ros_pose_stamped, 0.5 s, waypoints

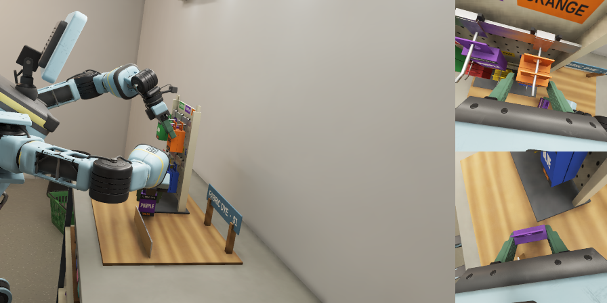R 529 -156 918, 17 55 -82, 96 -30 0, 55. L 613 -62 1138, 56 -8 -82, -15 -99 0, 68. Base. Camera -5 -1538 1420, 50 84 -19, 87 -47 17
right_pose: {position: {x: 0.5292, y: -0.1564, z: 0.9184}, orientation: {x: -0.768, y: -0.565, z: -0.242, w: 0.181}}
right_gripper: {position: 0.0549}
left_pose: {position: {x: 0.6130, y: -0.0623, z: 1.1384}, orientation: {x: 0.952, y: -0.070, z: 0.298, w: 0.019}}
left_gripper: {position: 0.0679}
base: {forward: 0.0000, left: 0.0000, turn_left: 0.000}

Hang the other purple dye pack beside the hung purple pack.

right_pose: {position: {x: 0.5375, y: -0.1157, z: 0.9841}, orientation: {x: -0.838, y: -0.454, z: -0.265, w: 0.146}}
right_gripper: {position: 0.0519}
left_pose: {position: {x: 0.5555, y: 0.0199, z: 1.1397}, orientation: {x: 0.952, y: -0.070, z: 0.299, w: 0.020}}
